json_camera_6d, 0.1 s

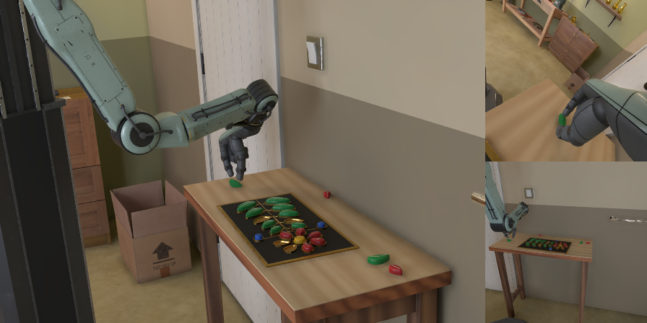R -21 31 1722, 6 96 29, -54 -21 81, 12, tips 20 34 149, 21 78 150, 7 52 89, -14 49 80. Base. Camera 575, -7 -96 -29
{"arm": {"position": [-0.021, 0.031, 1.722], "rotation": [-0.839, 0.207, -0.504, -0.541, -0.210, 0.814], "gripper": 0.012, "thumb": [0.020, 0.034, 0.149], "index": [0.021, 0.078, 0.150], "middle": [0.007, 0.052, 0.089], "ring": [-0.014, 0.049, 0.080]}, "base": [0.000, 0.000, 0.000]}

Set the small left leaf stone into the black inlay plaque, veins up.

{"arm": {"position": [-0.021, 0.031, 1.722], "rotation": [-0.846, 0.204, -0.492, -0.529, -0.213, 0.821], "gripper": 0.012, "thumb": [0.020, 0.035, 0.148], "index": [0.021, 0.077, 0.150], "middle": [0.007, 0.052, 0.089], "ring": [-0.014, 0.049, 0.079]}, "base": [0.000, 0.000, 0.000]}
